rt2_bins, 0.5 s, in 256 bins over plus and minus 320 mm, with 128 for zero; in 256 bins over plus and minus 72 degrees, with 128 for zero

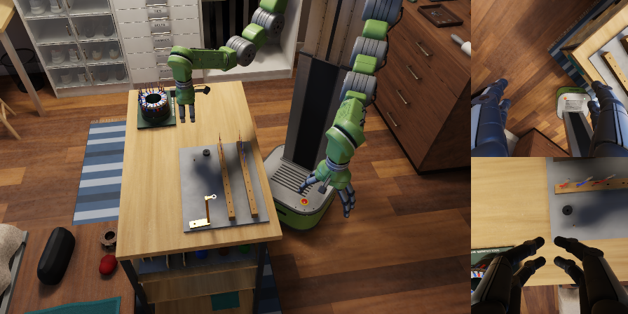R 576 -260 991, 0 0 -100, 76 66 0, 14, tips 18 -15 146, 18 15 147, -18 15 146, -18 -15 147. L 654 346 1038, 0 0 -100, 0 -100 0, 126, tips 18 74 147, 18 -74 147, -18 -74 147, -18 74 147. Base. Camera 1329 492 1908, -55 -39 -74, -58 82 0

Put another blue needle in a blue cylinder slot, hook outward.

0 130 174 122 128 128 220 227 128 128 128 128 128 128 128 128 128 128 128 128 128 128 128 128 128 128 0 128 128 128 128 128 128 128 128 128 128 128 128 128 128 128
